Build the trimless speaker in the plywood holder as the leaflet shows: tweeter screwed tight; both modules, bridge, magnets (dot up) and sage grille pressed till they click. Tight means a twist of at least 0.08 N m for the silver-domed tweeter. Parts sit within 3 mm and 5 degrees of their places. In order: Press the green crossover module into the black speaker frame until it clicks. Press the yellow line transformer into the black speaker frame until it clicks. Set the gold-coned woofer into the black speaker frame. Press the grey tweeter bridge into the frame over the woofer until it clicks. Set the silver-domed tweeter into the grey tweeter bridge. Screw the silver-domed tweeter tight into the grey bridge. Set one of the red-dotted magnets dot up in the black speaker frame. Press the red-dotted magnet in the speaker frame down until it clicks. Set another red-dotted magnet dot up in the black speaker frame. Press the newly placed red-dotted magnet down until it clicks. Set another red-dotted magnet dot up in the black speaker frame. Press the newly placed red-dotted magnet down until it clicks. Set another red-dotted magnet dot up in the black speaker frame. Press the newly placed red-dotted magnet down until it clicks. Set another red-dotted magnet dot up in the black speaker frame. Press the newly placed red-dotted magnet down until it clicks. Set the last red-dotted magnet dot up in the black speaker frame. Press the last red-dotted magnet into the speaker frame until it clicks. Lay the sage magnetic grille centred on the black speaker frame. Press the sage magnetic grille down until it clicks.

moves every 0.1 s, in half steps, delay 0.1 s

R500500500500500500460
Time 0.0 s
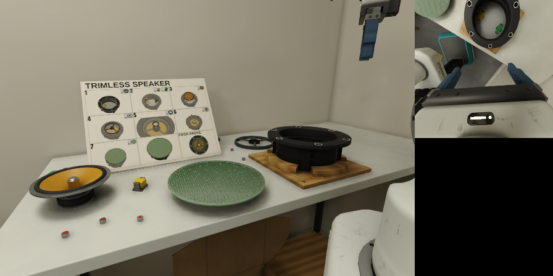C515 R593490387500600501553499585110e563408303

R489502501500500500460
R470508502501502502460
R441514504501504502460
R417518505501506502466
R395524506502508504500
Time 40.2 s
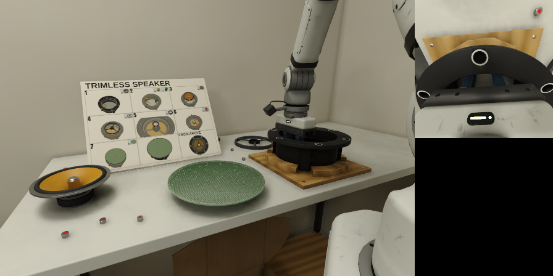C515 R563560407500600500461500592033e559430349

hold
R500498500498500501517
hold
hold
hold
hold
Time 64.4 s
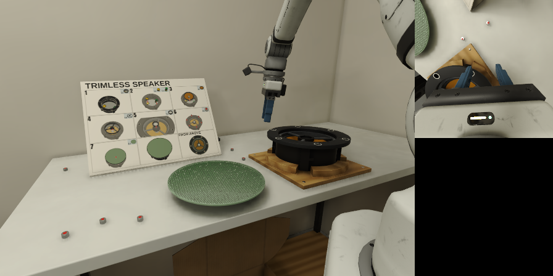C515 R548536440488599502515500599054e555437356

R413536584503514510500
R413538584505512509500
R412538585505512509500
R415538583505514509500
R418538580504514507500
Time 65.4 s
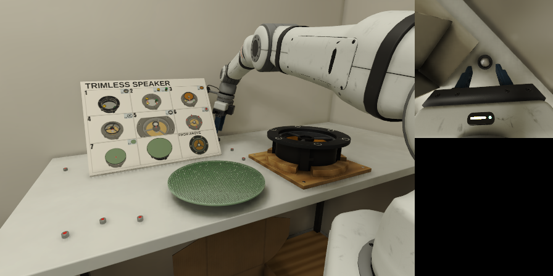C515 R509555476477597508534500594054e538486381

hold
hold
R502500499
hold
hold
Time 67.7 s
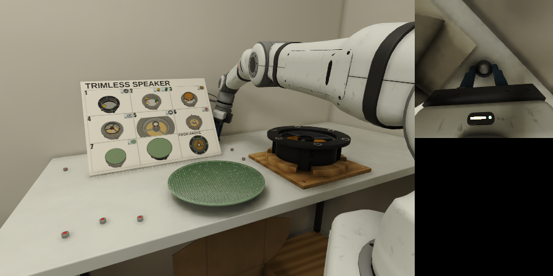C515 R507563478476597509534500594040e538493382

R506464494
R520448478
R538448457
R559446437500498500500
R573448423
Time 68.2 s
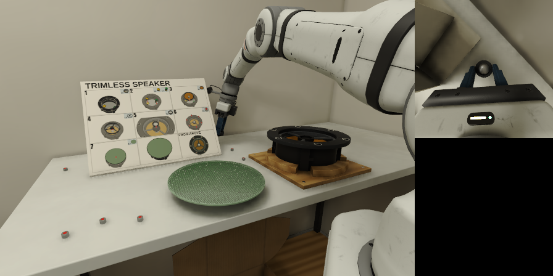C515 R513553472476597509534499594040e540477379

R580450415
R579454413497498499500
R579456413497496499500
R580456415
R581456414
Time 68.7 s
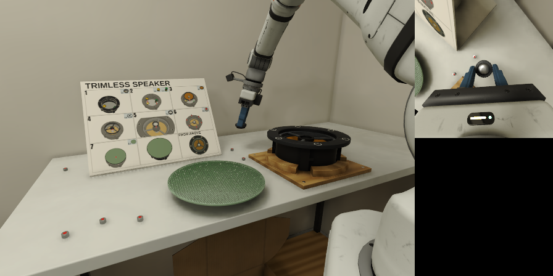C515 R533541451475597509532499595040e550446364

R581456414499498498500
R584462415
R585470417498498501500
R589482417
R593492419
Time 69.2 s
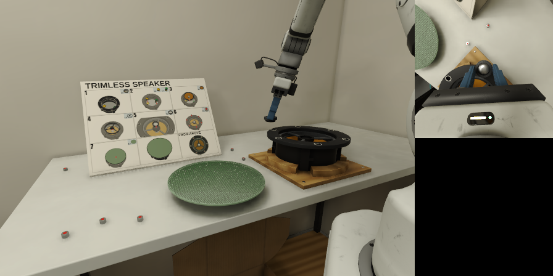C515 R554532429475596509531499595040e560428347

R590502423
R585510430499502498500
R562526451
R533538473
R512536493
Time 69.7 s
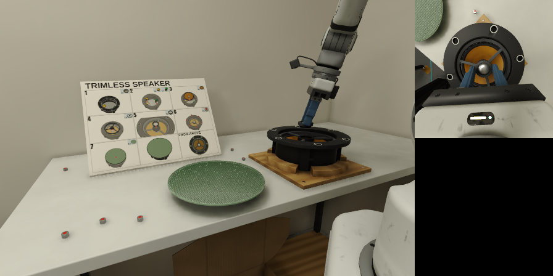C515 R574535412476597509532499595040e569421336

R504524498
R502510499
hold
hold
hold
hold
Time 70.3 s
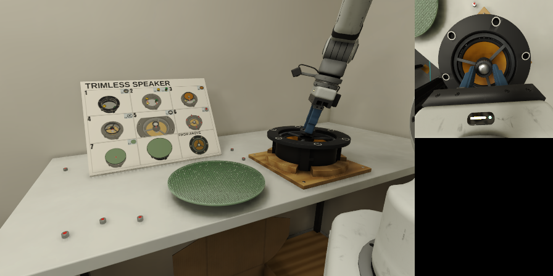C515 R575539412476597509531499595040e570423338

R498504501
R496512502
R496516502
R498514501
R500508500
hold
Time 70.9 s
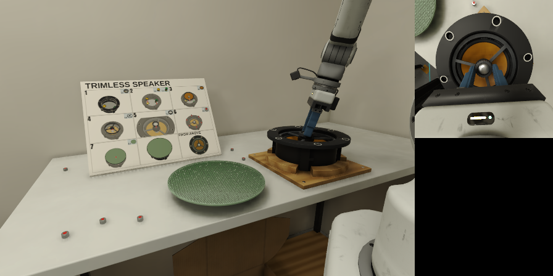C515 R574542412476597508531500595040e570424340

hold
R500500500500500500514
hold
hold
hold
hold
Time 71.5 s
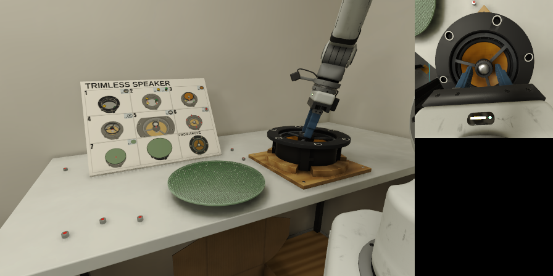C515 R574542412476597508531500595054e571424340

hold
R500500500499494498500
R500500500498480496500
R499500498499462494500
R501500497499444489500
R501500497500430487500
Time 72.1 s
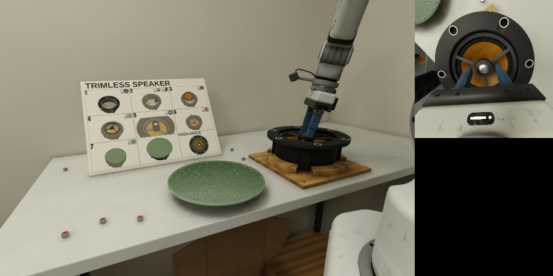C515 R574542412478597503513499599054e570425341

R501500497502416483500
R501502497504410482500
R500500500507406483500
R501500502509414486500
R501500502508428489500
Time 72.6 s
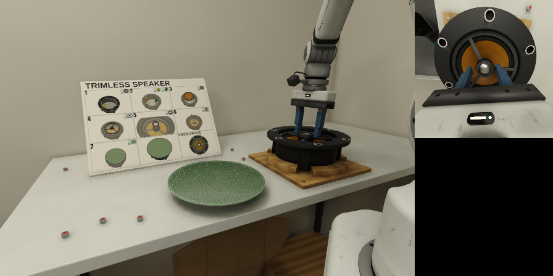C515 R574543411494600496441500581054e566426343

R501500502508448494500
R499500503507466496500
R499500503504482498500
R500500500502492499500
hold
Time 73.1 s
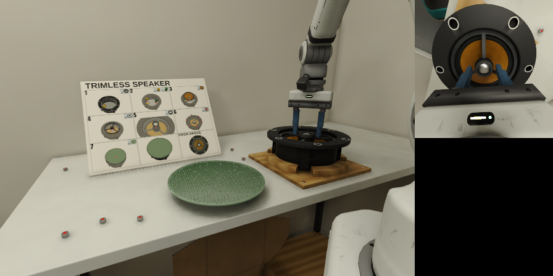C515 R574543412500600500416500555054e564424342

hold
hold
R500500500500502500460
R500500500500500500460
R500500500500500500460
R500500500500500500460
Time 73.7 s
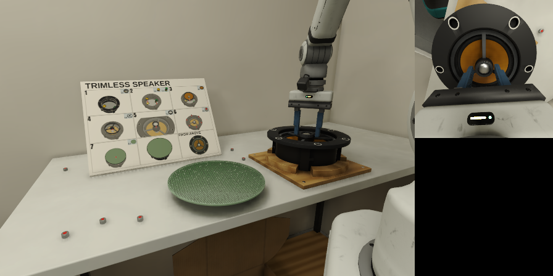C515 R575543412500600501416499555043e564424342

R500500500500500500490
R500500500500500500490
R500500500500500500490
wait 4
R500500500500516500500
R500502500499546498500
R500502500499572498500
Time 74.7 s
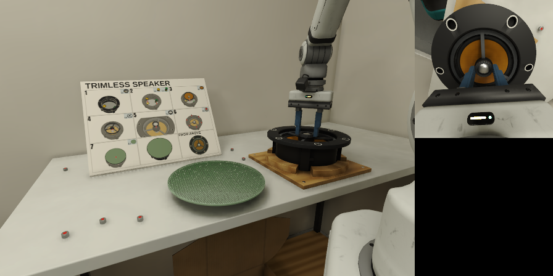C515 R574543412500600501421499561040e564424342

R500504500500590500500
R500504500500598500500
R500504500499600498500
R500502500499600498500
R500502500500600500500
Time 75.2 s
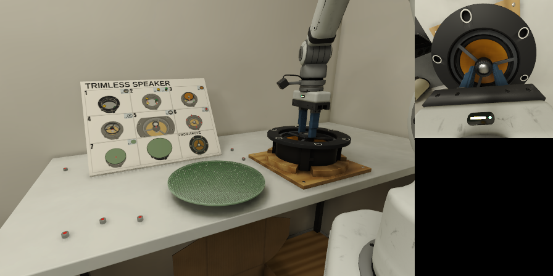C515 R575543412500600501490499599040e564424342

R500502500500600500500
R500502500500600500500
R500504500500600500500
R500502500500598500500
R500502500499598498500
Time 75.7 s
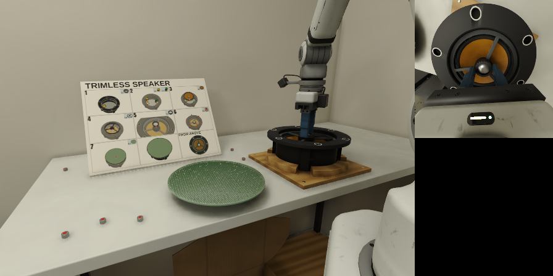C515 R575543412500600501571499571040e564424342

R500504500500600500500
R500502500500600500500
R501502502500600500500
R501504502500600500500
R501504502500600500500
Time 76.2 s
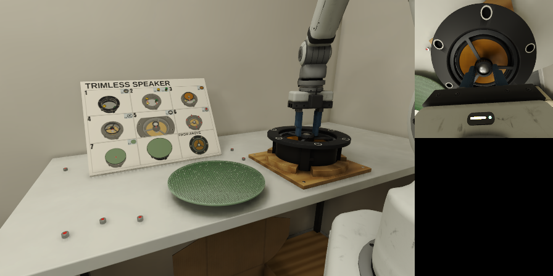C515 R574543412500600500600500490040e564425342

R501502502499600498500
R501502502499600498500
R501502502500600500500
R501502502499600498500
R501502502499600498500
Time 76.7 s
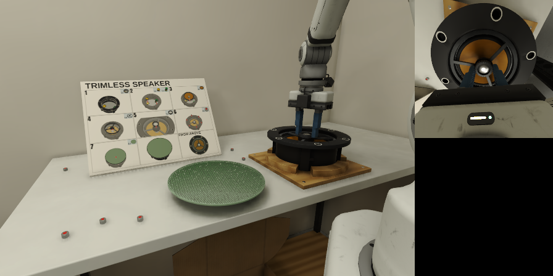C515 R574543412499600500555500416040e564425342

R502504499499598498500
R502504499499598498500
R502502499499600498500
R502502499499600498500
R502502499499600498500
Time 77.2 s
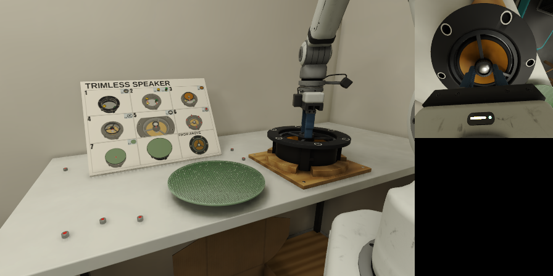C515 R574543412499600500470500405040e564425342

R502504499499600498500
R502504499500600500500
R502502499500598500500
R502502499499592498500
R502502499499580498500
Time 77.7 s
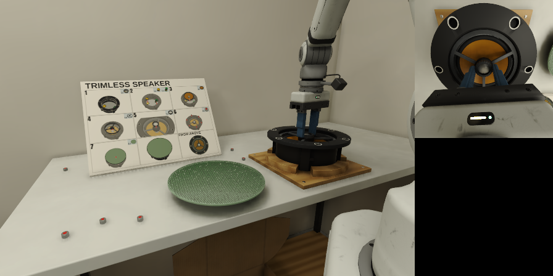C515 R574543412500600501408500462040e564425342

R500502500500550500500
R500502500500520500500
hold
hold
R500500500500500500510
R500500500500500500509
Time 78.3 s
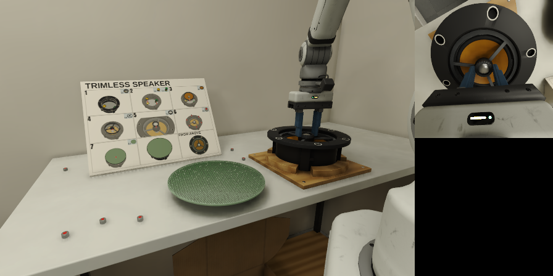C515 R574543412500600501400500491040e564425342

hold
hold
R500500500500486500500
R500502500500456500500
R500502500500426500500
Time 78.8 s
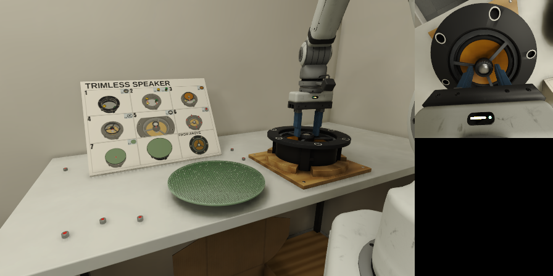C515 R574543412500600501401500485049e564425342

R500500500500404500500
R500498500500394500500
R500498500500390500500
R500500500500390500500
R500500500500388500500
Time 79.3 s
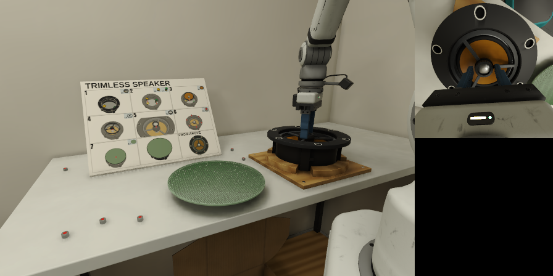C515 R574543412500600500449500414049e564425342

R500500500500388500500
R500498500500388500500
R500498500500390500500
R500500500500390500500
R500500500500390500500
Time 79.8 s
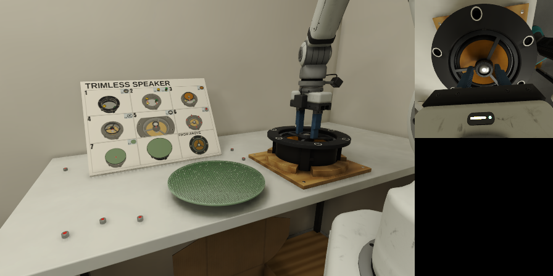C515 R574543412500600501543501410049e564425342

R500500500500388500500
R500498500500388500500
R500500500500388500500
R500500500500390500500
R500500500500390500500
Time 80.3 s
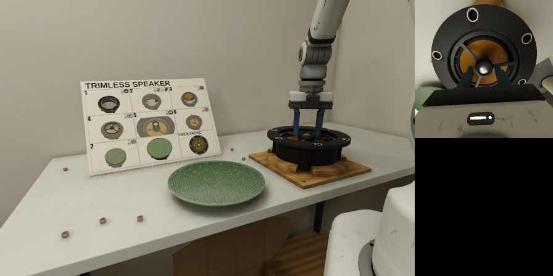C515 R574543412500600501599500487049e564425342

R500498500500388500500
R500498500500388500500
R500498500501388502500
R500500500501390502500
R502500499502396499500
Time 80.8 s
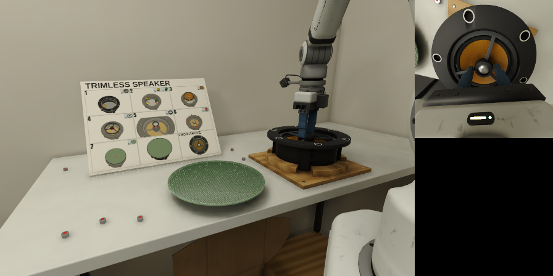C515 R574543412499600501565500576049e564425342

R500500500502408499500
R499498498500430500500
R500500500500464500500
R500500500
hold
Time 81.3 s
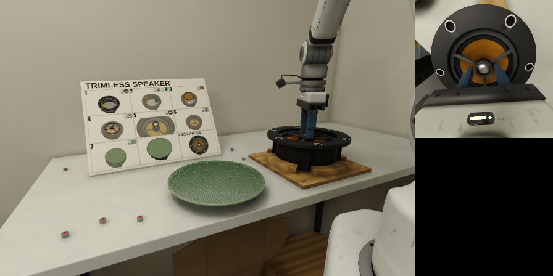C515 R574543412499600501512499599049e564425342

hold
R500500500500500500460
R500500500500500500460
R500500500500500500460
R500500500500500500460
hold
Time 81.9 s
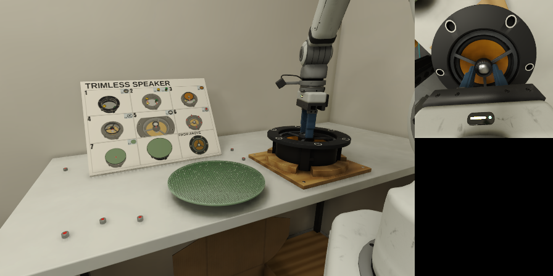C515 R574543412499600501512499599039e564425342

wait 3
R500500500500514500500
R500500500500544500500
R500500500500574500500
R500502500500592500500
R500502500498598501500
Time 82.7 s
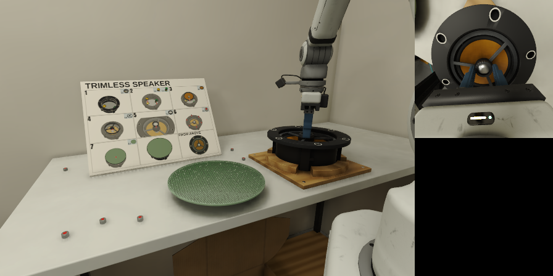C515 R574543412499600501546499589039e564424342

R500502500498600501500
R500502500500600500500
R500502500498600501500
R500502500498600501500
R500502500498600501500
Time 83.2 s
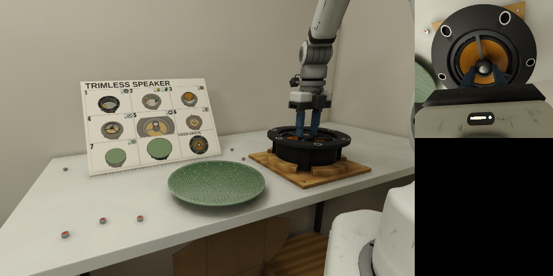C515 R574543412500600501598500520039e564424342

R500502500500600500500
R500500500500602500500
R500500500501602502500
R500502500500600500500
R500502500500600500500
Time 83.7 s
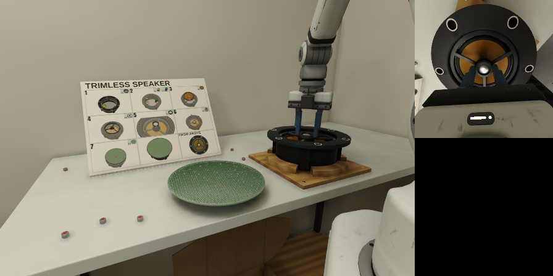C515 R574543412500600501577501436039e564424342

R500500500501600502500
R500500500501602502500
R500500500500602500500
R500502500500598500500
R500500500501590502500
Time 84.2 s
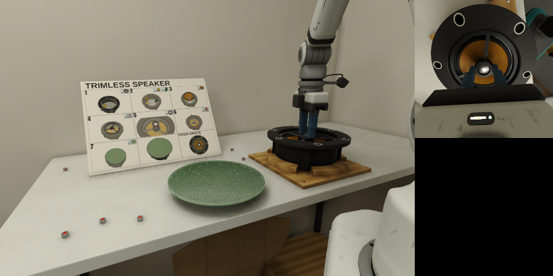C515 R575543412501600501498501400039e564425342

R500500500501572502500
R500500500500540500500
hold
hold
R500500500500512500500
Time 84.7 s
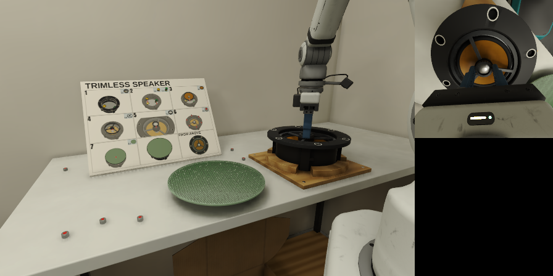C515 R575543412500600501458501409039e564425342

R500500500500524500500
R500500500500528500500
R500500500500528500500
R500500500500530500500
R500500500500528500500
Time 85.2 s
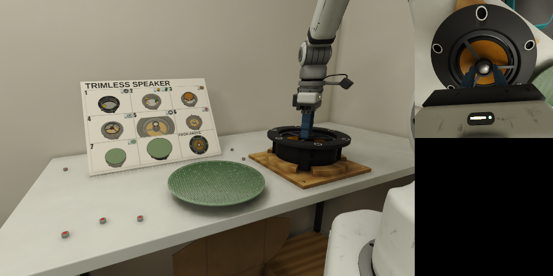C515 R574543412500600500441500420039e564425342

R500500500500518500500
hold
hold
R500500500500506500500
R500500500500512500500
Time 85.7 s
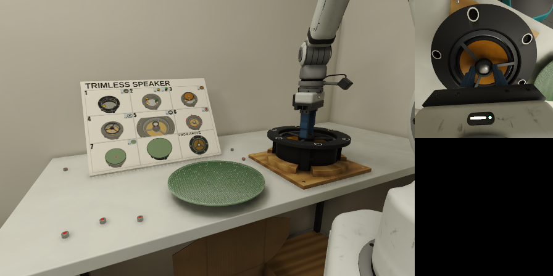C515 R574543412500600500432500426039e564425342

hold
hold
hold
R500500500500508500500
R500500500500514500500
hold
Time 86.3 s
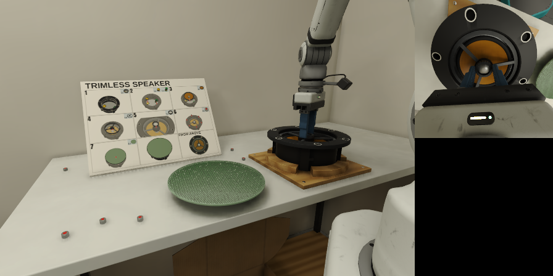C515 R574543412500600500428500430039e564425342

hold
hold
R498500501500504500511
hold
hold
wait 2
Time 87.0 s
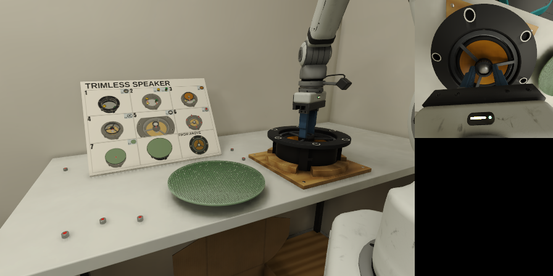C515 R575543412500600500426500433039e564425342

hold
hold
hold
R500490500
R500472500
R486458491500498500500
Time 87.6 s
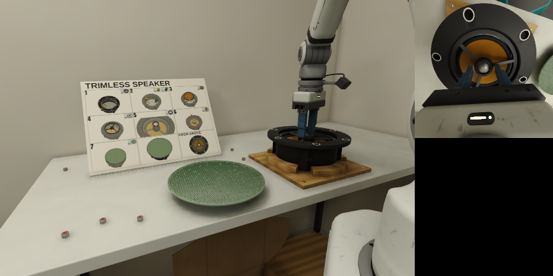C515 R574542412500600500425500434050e564424342

R457454475500494500500
R426464458500488500500
R403480445500484500500
R390498438500482500500
R385508436500480500500
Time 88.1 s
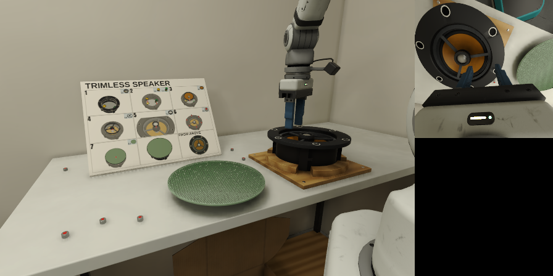C515 R558534403500600501431501428050e558418332

R385516436498478501500
R386520438499476503500
R387522440499476503500
R387522440500476500500
R385524441500476500500
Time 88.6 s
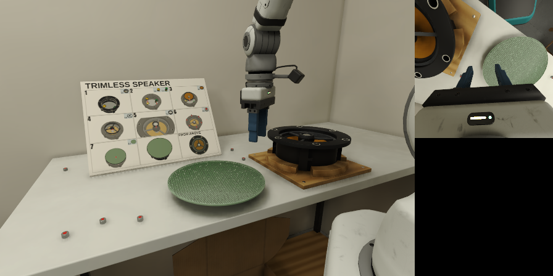C515 R529538386500600501447501415050e546414323

R385524441499476503500
R385524441499476503500
R385524441498476501500
R385524441498476501500
R385524441499478503500
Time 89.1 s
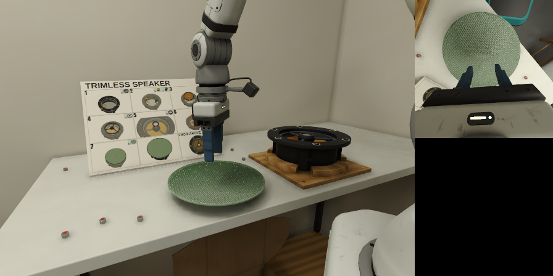C515 R500545371501600500466501406050e533415320

R385524441499478503500
R384524439498476501500
R383524442498476501500
R383524442501476502500
R386524443501476502500
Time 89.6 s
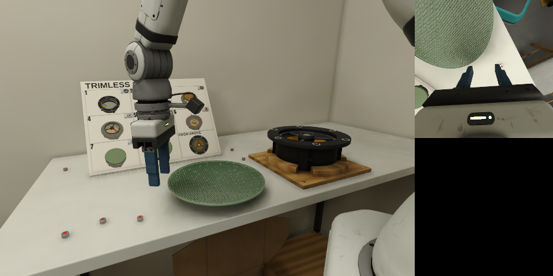C515 R471550355500600500486500401050e517420318

R391526444498478501500
R409530453498482501500
R432536466498486501500
R460532480499492503500
R482524491499496503500
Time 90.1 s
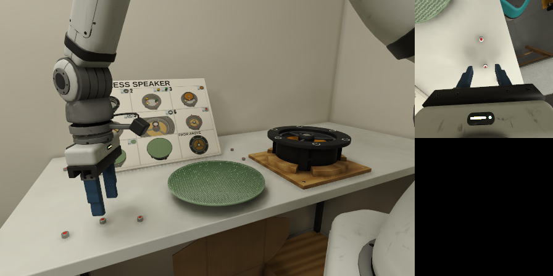C515 R448558343501600500502500400050e501428315

R495512498
hold
R500502500500500500500
hold
hold
hold
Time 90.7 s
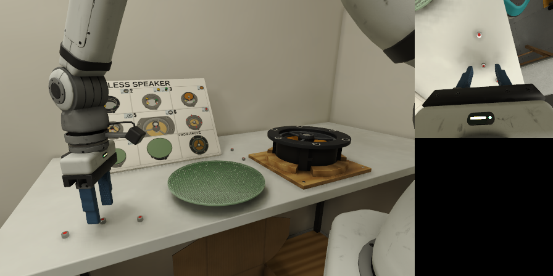C515 R447560343500600500503500400050e498430315

R501512502500500500478
R501524502
R499526503
R498516501
hold
hold
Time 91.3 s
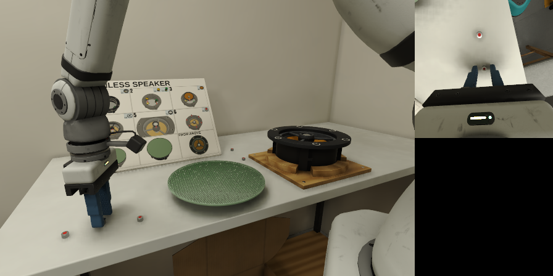C515 R447565343500600500503500400028e496432316

hold
R500500500500500500471
hold
hold
hold
hold
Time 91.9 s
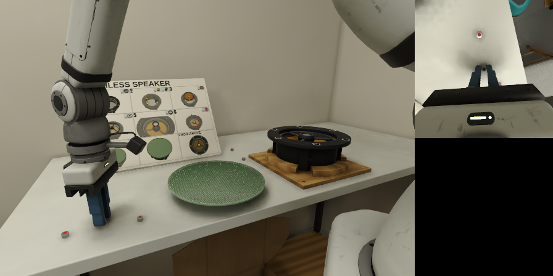C515 R447565343500600500503500400011e495433317

hold
hold
hold
R503480501
R509462504
R534454521
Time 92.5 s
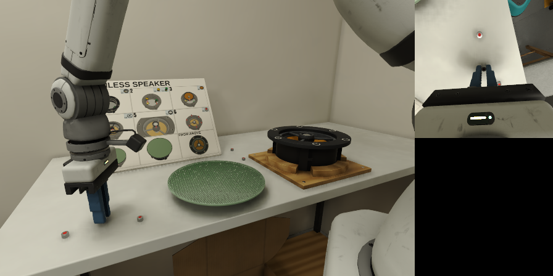C515 R447563343500600500503500400010e496432316

R561458538500498500500
R586460552
R602462557
R610466559
R614470562
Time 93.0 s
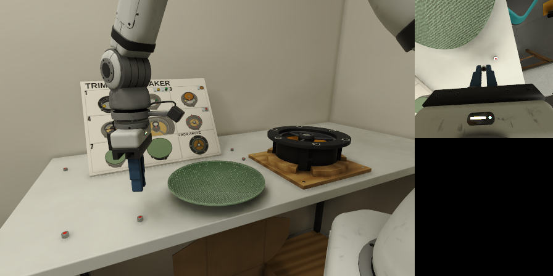C515 R466552354499600500504500400010e510423318

R614470562
R613470560
R611472561
R612474563499498498500
R615474564
